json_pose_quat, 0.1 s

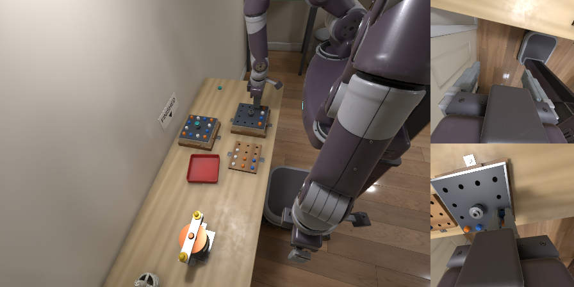R 325 -116 84, 1 0 -100, -3 -100 0, 14. L 137 471 244, 0 1 -100, 0 -100 -1, 94. Base. Camera 226 624 800, 26 -54 -80, -95 -27 -12
{"right": {"position": [0.325, -0.116, 0.084], "rotation": [0.000, -1.000, 0.013, -0.004], "gripper": 0.014}, "left": {"position": [0.137, 0.471, 0.244], "rotation": [0.007, -1.000, 0.000, -0.001], "gripper": 0.094}, "base": [0.000, 0.000, 0.000]}

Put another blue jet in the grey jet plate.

{"right": {"position": [0.326, -0.115, 0.076], "gripper": 0.000}}
